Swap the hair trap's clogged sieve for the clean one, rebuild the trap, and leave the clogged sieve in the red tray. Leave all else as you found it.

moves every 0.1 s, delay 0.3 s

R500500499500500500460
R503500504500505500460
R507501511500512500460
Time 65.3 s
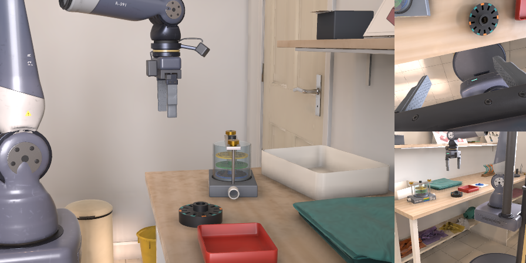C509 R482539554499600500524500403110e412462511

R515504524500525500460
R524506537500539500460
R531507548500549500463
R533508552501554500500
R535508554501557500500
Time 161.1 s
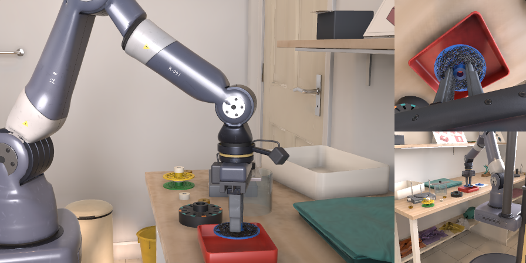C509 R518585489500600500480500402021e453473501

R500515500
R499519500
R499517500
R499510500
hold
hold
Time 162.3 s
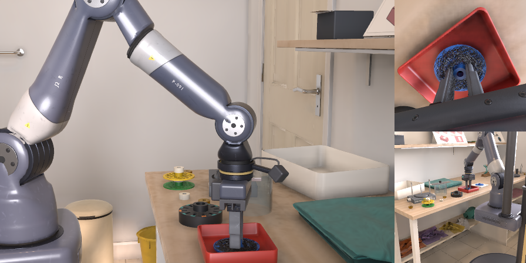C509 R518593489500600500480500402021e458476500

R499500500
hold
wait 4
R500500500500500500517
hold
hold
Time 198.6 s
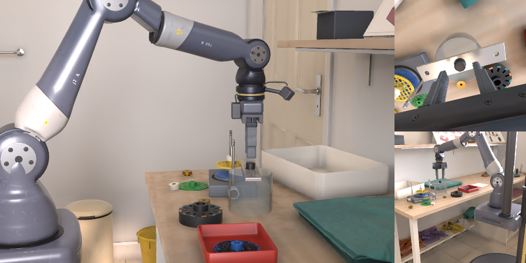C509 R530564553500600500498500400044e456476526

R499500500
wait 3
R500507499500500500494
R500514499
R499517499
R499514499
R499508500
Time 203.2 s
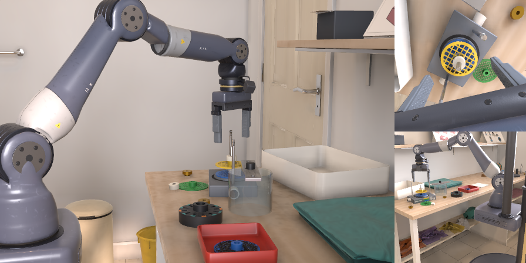C509 R523563600500600500429500430102e458485548

hold
hold
R500499498
hold
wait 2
R499506498
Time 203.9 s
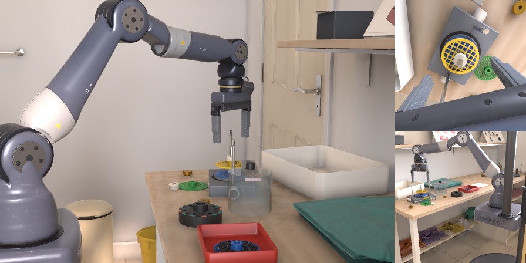C509 R523563601500600500428500430102e458486549

R499516499
R500529499
R500537499
R500531499
R499520499
R499509499
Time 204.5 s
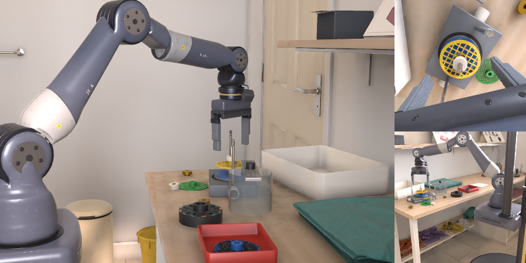C509 R523571601500600500428500430102e459487550

hold
hold
hold
R499498499500500500475
hold
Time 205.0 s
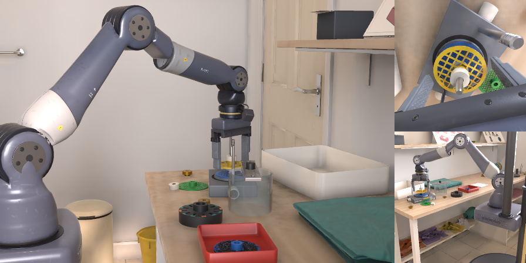C509 R523581601500600500428500430102e461490551

R500499499
hold
hold
hold
hold
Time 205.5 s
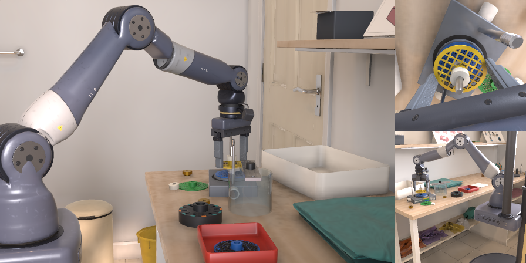C509 R523581601500600500428500430084e461490551

R499499499500500500490
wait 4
R499494499
R499487499
R500478499
R500471499
R499467498
R498466498
R496461496500499500500
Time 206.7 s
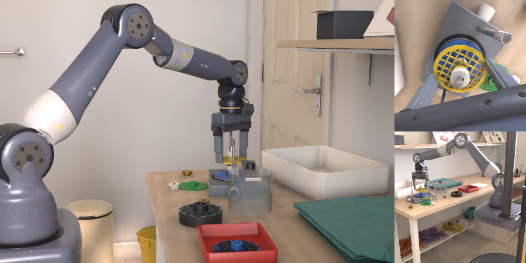C509 R523576601500600500428500430084e460489551

R493458494
R487467489500498500500
R480481484500498500500
R474499479500498500500
R471514477500498500500
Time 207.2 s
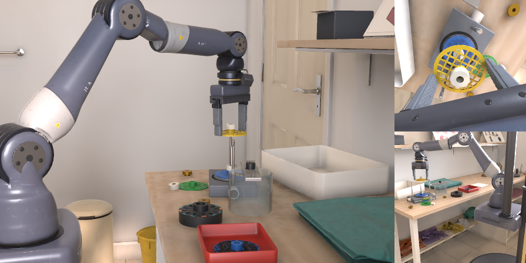C509 R521556600500600500429500430084e456483547

R470524477
R472528478500499500500
R473530478500498500500
R473530479
R473530479500499500500
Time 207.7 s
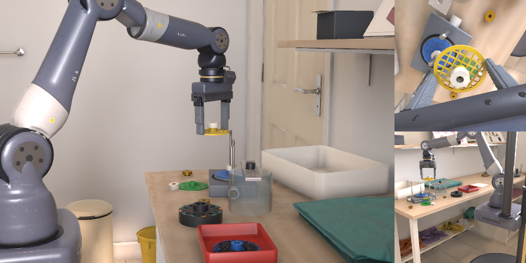C509 R508558589500600500431500427084e445473538

R474530479
R477530482500499501500
R483529486
R488527490500499500500
R493524494
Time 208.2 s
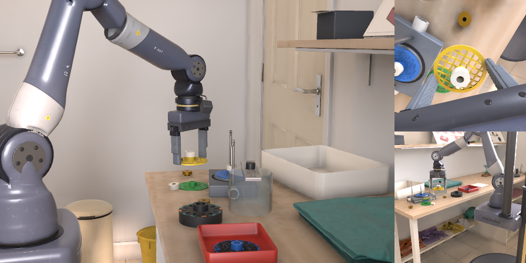C509 R493575578501600500433501426084e438469533

R496522497500499500500
R498521498
R500517499
R500512499
R500506499
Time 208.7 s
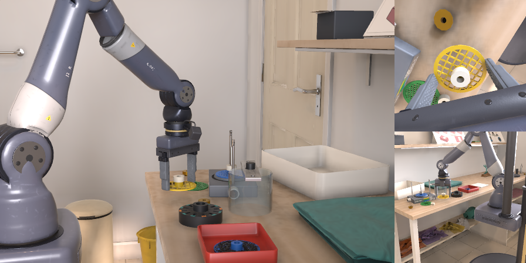C509 R487589574500600500434500425084e441471536

hold
hold
hold
R499500499
R499501499
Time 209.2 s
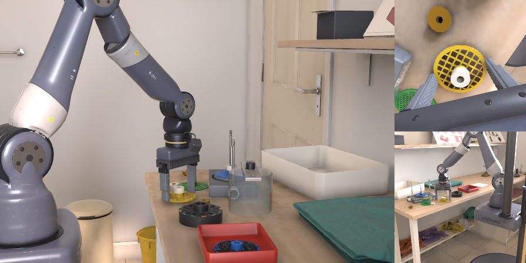C509 R487595574500600500434500424084e444473538

R500502499
R500503499
R500503500
R500503500
R500503499
R500499499
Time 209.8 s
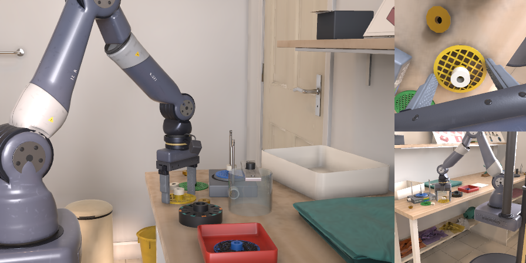C509 R487596574500600500434500424084e444473538

hold
hold
R499500499
hold
hold
R500500499
R500501499500500500518
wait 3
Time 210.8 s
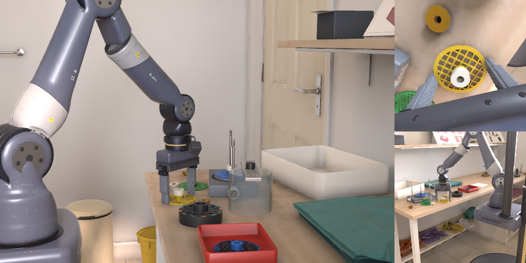C509 R487597574500600500434500424084e445473539

hold
hold
R499493499
R499483499500499500500
R500474499500495499500
R500471501500490500460
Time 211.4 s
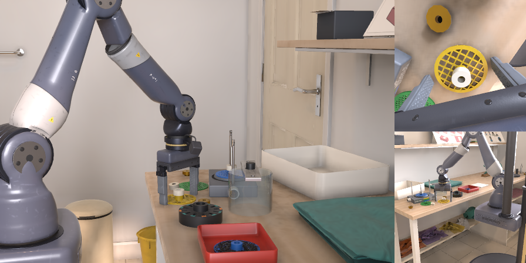C509 R488597574500600500434500425101e445474539

R502476510500485500460
R505485520500483500460
R507494528500482500500
R509500533500481500500
R509503535500481500500
